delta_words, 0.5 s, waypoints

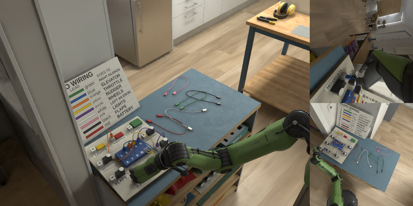R -110 955 674, -44 71 54, -75 3 -66, 7, tips 15 31 125, 16 63 126, 6 43 72, -10 41 66. Base. Camera 1941, -3 66 75, 100 4 0

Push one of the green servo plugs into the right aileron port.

R up 41 tipaway 0 open 1t500500500i500500500m500500502r500500499 B500500500
